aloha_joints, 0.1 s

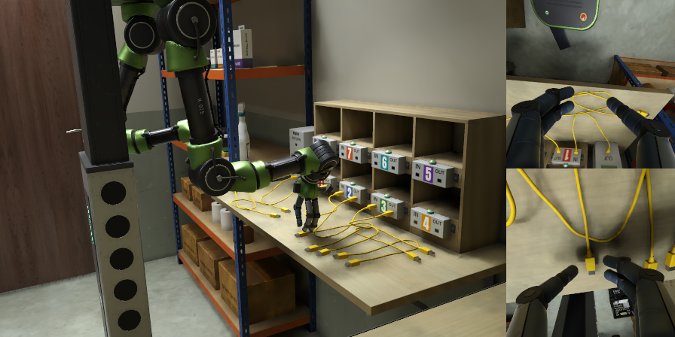R joints -1 0 96 39 -99 102, 432 -152 898, -15 -3 -99, -5 -100 4, 36, tips 0 -27 145, 12 26 146, -12 27 146. L joints -27 -35 135 -43 -104 -66, 284 218 977, 27 0 -96, 0 100 0, 46, tips 0 32 145, 12 -32 146, -12 -31 146. Torso joints 755. Base. Camera -244 -1295 1402, 40 89 -23, 91 -42 -5
[-0.479, -0.608, 2.362, -0.758, -1.820, -1.158, 0.37, 0.000, 0.032, 0.145, 0.012, -0.032, 0.146, -0.012, -0.031, 0.146, -0.014, -0.001, 1.682, 0.675, -1.734, 1.785, 0.29, 0.000, -0.027, 0.145, 0.012, 0.026, 0.146, -0.012, 0.027, 0.146, 0.755, 0.000, 0.000, 0.000]

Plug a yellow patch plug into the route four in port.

[-0.480, -0.608, 2.362, -0.758, -1.820, -1.157, 0.37, 0.000, 0.033, 0.145, 0.012, -0.032, 0.146, -0.012, -0.031, 0.146, -0.013, 0.002, 1.633, 0.671, -1.705, 1.743, 0.22, 0.000, -0.022, 0.145, 0.012, 0.021, 0.146, -0.012, 0.023, 0.146, 0.755, 0.000, 0.000, 0.000]
